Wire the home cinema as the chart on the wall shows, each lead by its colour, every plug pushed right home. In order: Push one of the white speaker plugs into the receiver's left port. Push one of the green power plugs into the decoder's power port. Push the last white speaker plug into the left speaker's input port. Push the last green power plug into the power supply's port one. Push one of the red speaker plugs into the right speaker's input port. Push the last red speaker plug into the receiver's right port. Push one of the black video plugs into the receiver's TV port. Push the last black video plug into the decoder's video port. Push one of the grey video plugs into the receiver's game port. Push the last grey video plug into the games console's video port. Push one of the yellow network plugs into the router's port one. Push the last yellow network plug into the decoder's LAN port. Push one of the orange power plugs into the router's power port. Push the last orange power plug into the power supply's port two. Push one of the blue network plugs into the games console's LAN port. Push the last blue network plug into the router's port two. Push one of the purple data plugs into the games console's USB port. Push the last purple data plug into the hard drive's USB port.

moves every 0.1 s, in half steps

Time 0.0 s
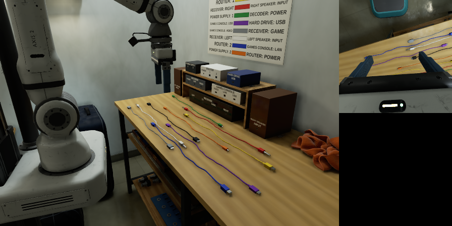C522 R492553438500600500475500597110e413459403

hold
B500500502
B500500508
B500500517
B500500530
B500500541
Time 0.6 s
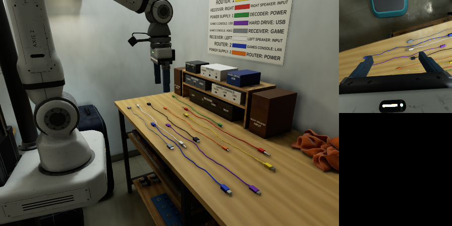C522 R491553439500600500473500596110e413459403

R499500503 B500500552
B500500563
B501501575
B501500584
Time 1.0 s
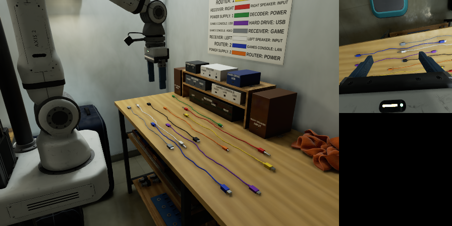C522 R486553450500600500462500592110e412459405

B501500592
B501501600
R499500503 B500501607
R498500501500498500500 B500501615
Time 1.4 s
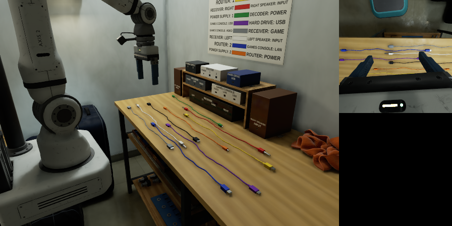C522 R475553465500600500445500584110e412459406

B501503622
B502503624
B500501625
B500502627
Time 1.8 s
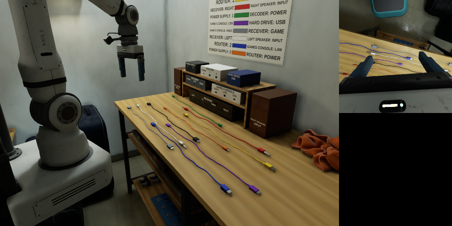C522 R460553479500600499428500570110e410459407

B504506623
B502502616
B498499609
B501504604
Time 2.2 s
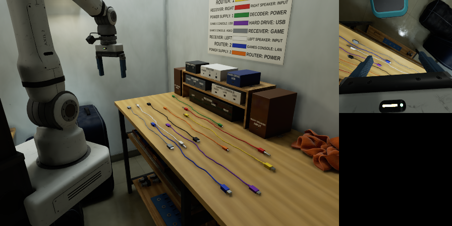C522 R435552491500600500411500545110e408459411

B499503598
B495499591
B497503585
B498506578
